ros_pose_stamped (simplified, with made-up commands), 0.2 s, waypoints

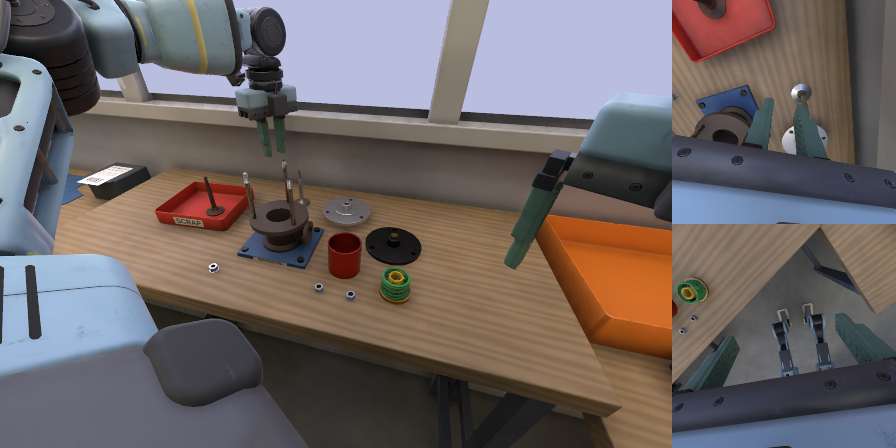R 432 17 207, 0 0 -100, 0 -100 0, 110. L 509 570 147, -1 0 -100, 100 1 -1, 24. Camera 202 63 358, 57 58 -58, 71 -70 0
right_pose: {position: {x: 0.4318, y: 0.0171, z: 0.2068}, orientation: {x: 1.000, y: 0.000, z: 0.000, w: 0.000}}
right_gripper: {position: 0.1100}
left_pose: {position: {x: 0.5092, y: 0.5703, z: 0.1473}, orientation: {x: -0.705, y: -0.709, z: 0.000, w: 0.003}}
left_gripper: {position: 0.0243}

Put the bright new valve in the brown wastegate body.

right_pose: {position: {x: 0.4317, y: 0.0165, z: 0.2068}, orientation: {x: 1.000, y: 0.001, z: 0.000, w: 0.000}}
left_pose: {position: {x: 0.5419, y: 0.5509, z: 0.1333}, orientation: {x: -0.709, y: -0.705, z: 0.000, w: 0.001}}
